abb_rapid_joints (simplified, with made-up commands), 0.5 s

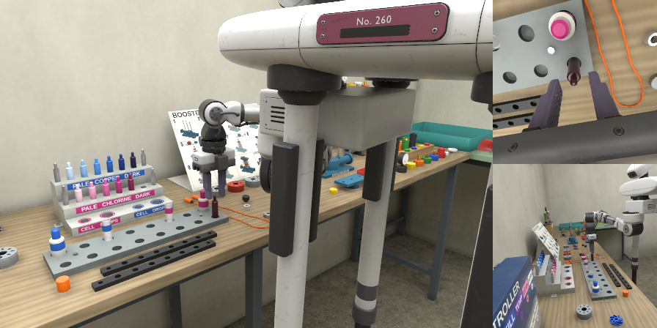R joints 80 98 -73 142 -72 94 -109, 520 -35 938, 0 0 -100, -12 -99 0, 34. Torso joints 588. Base. Camera -190 576 1292, 67 -69 -28, -72 -69 0
MoveAbsJ [79.8,97.6,-73.3,142.4,-71.8,94.0,-108.9], v10, fine, tool0;
g_MoveTo 33.9;
Set_torso [588.0];
Set_base [0.0,0.0,0.0];

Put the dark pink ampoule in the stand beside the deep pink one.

MoveAbsJ [80.0,96.2,-79.4,144.0,-77.6,91.1,-108.6], v80, fine, tool0;
Set_base [-0.2,0.1,0.0];
